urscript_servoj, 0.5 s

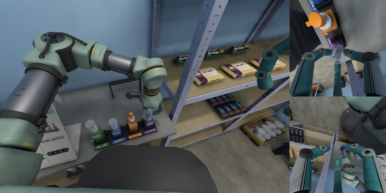R joints -30 130 89 124 -79 130 119, 228 -221 1314, 0 0 -100, -8 100 0, 45, tips 0 -31 147, 26 15 146, -26 15 146. L joints 97 11 -102 110 -114 94 98, 399 -9 983, -1 2 -100, 87 49 0, 33, tips 0 26 144, 22 -13 145, -19 -11 144. Torso joints 415. Base. Camera 101 1 1447, 65 2 -76, 4 -100 0
servoj([-0.5178, 2.2655, 1.5543, 2.1701, -1.3756, 2.2705, 2.0852]) # right
rq_move(174) # right
set_thumb([0.000, -0.031, 0.147]) # right
set_index([0.026, 0.015, 0.146]) # right
set_middle([-0.026, 0.015, 0.146]) # right
servoj([1.6980, 0.2007, -1.7872, 1.9123, -1.9925, 1.6331, 1.7143]) # left
rq_move(195) # left
set_thumb([0.000, 0.026, 0.144]) # left
set_index([0.022, -0.013, 0.145]) # left
set_middle([-0.019, -0.011, 0.144]) # left
set_torso([0.415])
set_base([0.000, 0.000, 0.0000])

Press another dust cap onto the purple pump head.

servoj([-0.5156, 2.2660, 1.5565, 2.1709, -1.3728, 2.2708, 2.0875]) # right
set_index([0.026, 0.016, 0.147]) # right
set_middle([-0.026, 0.016, 0.147]) # right
servoj([1.7258, 0.2040, -1.7680, 1.9172, -1.9676, 1.6528, 1.7037]) # left
rq_move(159) # left
set_thumb([0.000, 0.039, 0.146]) # left
set_index([0.033, -0.019, 0.146]) # left
set_middle([-0.033, -0.019, 0.146]) # left
